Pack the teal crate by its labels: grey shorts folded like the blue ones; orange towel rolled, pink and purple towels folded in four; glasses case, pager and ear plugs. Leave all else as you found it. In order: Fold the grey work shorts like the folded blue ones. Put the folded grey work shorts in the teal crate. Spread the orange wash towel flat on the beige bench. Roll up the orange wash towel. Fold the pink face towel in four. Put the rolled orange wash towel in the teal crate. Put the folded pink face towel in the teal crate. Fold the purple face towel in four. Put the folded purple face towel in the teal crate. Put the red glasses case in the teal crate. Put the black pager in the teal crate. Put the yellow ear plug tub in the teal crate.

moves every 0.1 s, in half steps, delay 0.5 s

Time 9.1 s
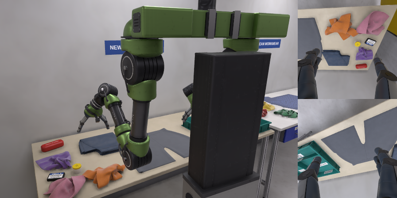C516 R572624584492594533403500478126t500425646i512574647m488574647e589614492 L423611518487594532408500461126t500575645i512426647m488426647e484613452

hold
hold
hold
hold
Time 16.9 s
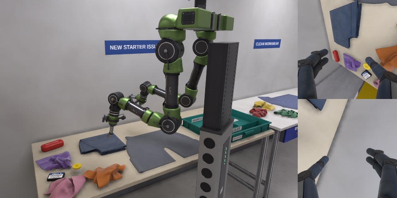C516 R460633688429550550449415511093t500444645i512554646m488554646e566603622 L431635567457575551529565429091t500554645i512445647m488445647e527606519

hold
hold
L502498498
hold
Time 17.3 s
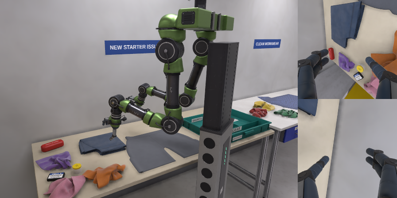C516 R457636687432549555460413529091t500445645i512553646m488553646e564603622 L433640566455575548543565438091t500555646i512446647m488446647e528606518

hold
R504496500 L502498498
hold
L504496498
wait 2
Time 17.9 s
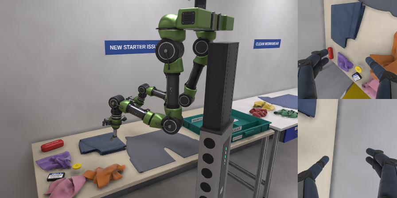C516 R457637687432549555461413530091t500445645i512553646m488553646e564603622 L433640566455575548544566439091t500555646i512446647m488446647e529606518

hold
R498508496494508506500t500501500i500499500m500499500 L506508498502492496500
R494516494486518510500 L512518496506484492500t500495500i500504500m500504500
R490522492480526513500t500506501i500495501m500495501 L516526495506476488500t500498500i500503500m500503500
R490524492478530513500t500503500i500497500m500497500 L520528493508474486500t500492500i500506500m500506500
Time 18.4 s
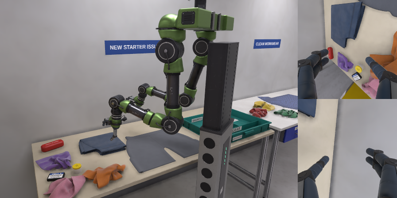C516 R457636687432549555461413530091t500445645i512553646m488553646e565603622 L433640566455575548544566439091t500555646i512446647m488446647e529606518

R490526490476530513500t500507500i500494500m500494500 L520530493506472486500t500499500i500502500m500502500
R492528490476530513500t500501500i500498500m500498500 L522530493506472486500t500493500i500505500m500505500
R492528488476530513500t500506500i500495500m500495500 L522530493506472486500t500501500i500501500m500501500
R494530486474530511500t500500499i500499500m500499500 L524530491507472484500t500499500
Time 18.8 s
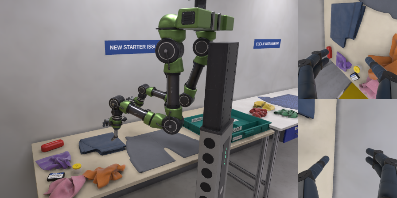C516 R457638687434550556465413536090t500446645i512553646m488553646e564603622 L434642566454576547549565442088t500552646i512448647m488448647e529606518

R497530484474532511500t500499500 L524530491505472484500t500502500
R499532484474532509500t500499500 L526530489505472484500t500499500i500501500m500501500
R499532484474532509500 L528530489505472484500t500496500i500503500m500503500
R499532482472532509500i500499500m500499500 L530530489505472484500t500498500
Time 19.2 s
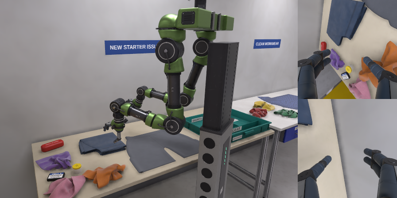C516 R455642685440553560479417552080t500451646i512548647m488548647e563602623 L437647565453577543562563453078t500547646i512452647m488452647e531605517

R501532480472532507500t500505500i500496500m500496500 L530530489503472482500t500494500i500505500m500505500
R501532478472532507500t500503500i500497500m500497500 L530530489503472482500t500499500i500502500m500502500
R503534476472532505500t500507500i500494500m500494500 L530530489503472482500t500495500i500503500m500503500
R503534474470534505500t500501500i500499500m500499500 L532530487501472482500t500499500i500501500m500501500
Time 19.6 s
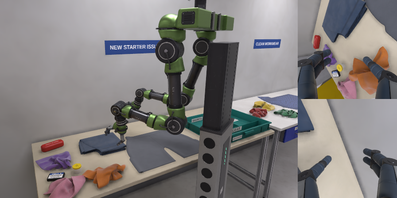C516 R454648683448558562495425566078t500452645i512547647m488547647e561602623 L441652563454580537574558466078t500548646i512453647m488453647e533605516

R503534472470534505500 L534530487501472482500t500501500
R503534470470534505500t500499500i500499500m500499500 L536530487501472482500t500500499
R505534468470534503500t500501500i500499500m500499500 L538528487501472482500t500500499i500501500m500501500
R505532466470534503500t500501500 L538528487499474482500i500501500m500501500
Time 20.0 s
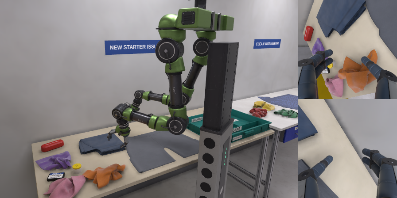C516 R454654680458567561513438577070t500456646i512543647m488543647e559601624 L446657561456585531584550481070t500543646i512457647m488457647e536605515

R505532464470534501500t500505500i500496500m500496500 L541528485499474480500t500495500i500504500m500504500
R505532464470534501500t500503500i500497500m500497500 L541528485499472480500t500498501i500503500m500503500
R505532462468534499500t500507500i500494500m500494500 L542526485499472480500t500495500i500504500m500504500
R505530458468534499500t500501500i500498500m500498500 L542526487497472480500t500489499i500508499m500508499
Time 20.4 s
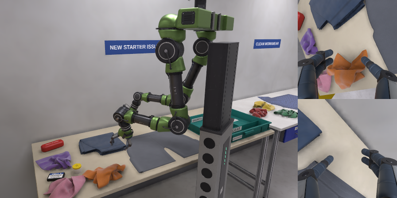C516 R454660676466575557528450582068t500457646i512542647m488542647e557600624 L451662559460588525590543494068t500543645i512457647m488457647e537604515

R505530456468534499500 L544526487497474480500t500498500i500502500m500502500
R505528456468534499500t500499500i500499500m500499500 L546524488497474480500
R505528454468534497500 L548524486495472478500i500499500m500499500
R505526454468534497500i500499500m500499500 L548522486495472478500t500501500i500501500m500501500
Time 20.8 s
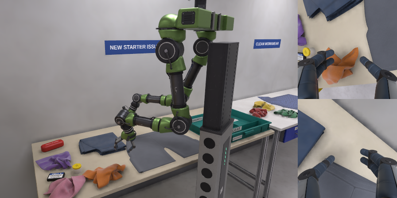C516 R455665670476584549544464582062t500460646i512539647m488539647e556600624 L457667557467592519594533508063t500540645i512460647m488460647e539604514

R506524452466534495500t500505500i500497500m500497500 L548522486495474478500
R506522450466534495500t500503500 L550520488495474478500i500501500m500501500
R504520448466536495500t500507499i500494499m500494499 L550520488495474478500t500495500i500503500m500503500
R504518448466536495500t500501500i500498500m500498500 L552518488493474478500t500498500
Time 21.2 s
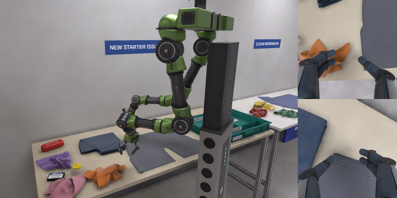C516 R456671663485592537559478578058t500462646i512537647m488537647e554599624 L464671555475596513595522521056t500536645i512463647m488463647e541604513

R502516446466534493500t500505500i500497500m500497500 L554518488493474478500t500493499i500506499m500506499
R502514450468532493500t500499500i500501500m500501500 L552514488493476478500t500501500i500501500m500501500
R503510462476524495500i500501500m500501500 L538510491495482484500t500501500
hold
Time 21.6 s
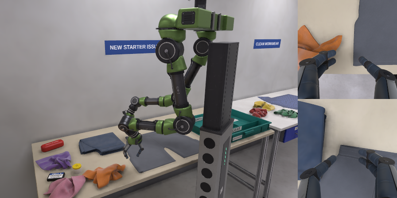C516 R457675653494598519575491566051t500465645i512534646m488534646e551598624 L473675552487599506592510537054t500536645i512465647m488465647e544603513

R502500492
hold
hold
hold
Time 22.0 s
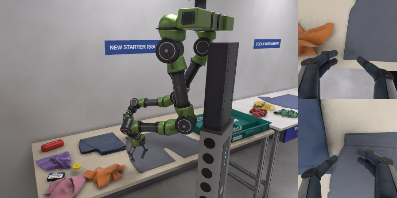C516 R457678646500600504584498554048t500468645i512532646m488532646e550598624 L481678551497600501588502548047t500532645i512468646m488468646e545603512

R504522504 L504524502
R508548508 L504548504
R510568510 L506566506
R510570512 L504570508
R508558508 L504558506
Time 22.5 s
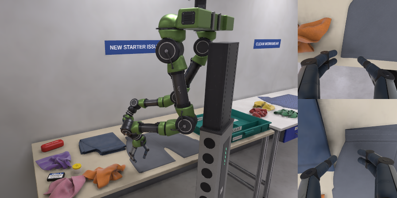C516 R457678644500600500587500550050t500466645i512533646m488533646e550598624 L482678550500600500586500550050t500534645i512467646m488467646e546602512

R506542504 L504542502
R504530502 L504530500
R504522500 L504524500
R504514500 L502516500
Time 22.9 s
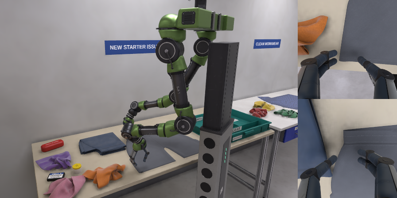C516 R458687646500600500586500550050t500466645i512533646m488533646e546596626 L483687551500600500586500550050t500534645i512467646m488467646e543603513

hold
R502502500
hold
hold
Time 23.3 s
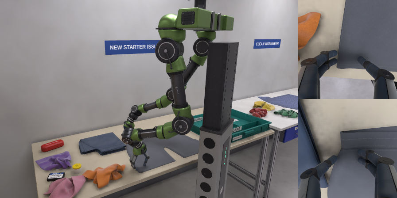C516 R458694646500600500586500550050t500466645i512533646m488533646e543594628 L483693552500600500586500550050t500534645i512467646m488467646e541604513

Lt500500501
hold
Ri500500501 L502500500
Rm500501501 L502502500t500501500
Ri500501501
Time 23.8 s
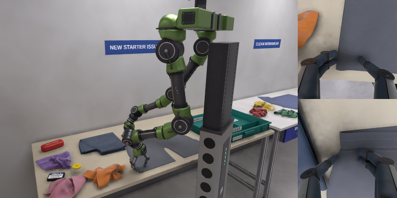C516 R458694646500600500587500550050t500466645i512533646m488533646e542593628 L483694552500600500586500550050t500534646i512467646m488467646e541604513

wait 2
R502502500 L502504500
R502504500t500503500i500497500m500498500 L502506502t500498500i500503500m500503500
R504504500t500509499i500493499m500493499 L504506502t500491498i500507499m500507499
R506504502t500519495i500485497m500485497 L506504502t500481495i500514497m500514497
R508504502t500529489i500475493m500475493 L506504502t500470489i500523493m500523493
R508502502t500529487i500474492m500474492 L508502502t500470487i500525492m500525492
R508500502t500518493i500481495 L508500502t500481492i500518495m500518495
R508498502t500506499i500491498m500491498 L508500502t500495501i500507500m500507500
R510498502t500499503i500497500m500498501 L510500502t500500504i500502501m500503501
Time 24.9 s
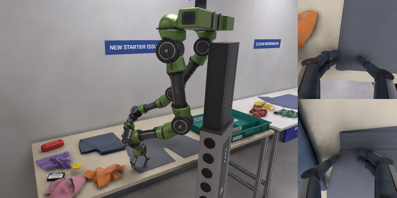C516 R458694647500600500587499550041t500472645i512530646m488530646e541593629 L483695552501600500586499550041t500529644i512471646m488471646e541604513

R510498502t500491506i500503502m500505503 L510500502t500504505i500500502m500500502
R510500504t500485508i500508504m500510505 L510500502t500505504i500499501m500500501
R508500504t500488506i500507503m500507503 L508502504i500499501m500500501
R508500504t500498502i500501501m500501501 L508502504t500504503i500499502m500499502
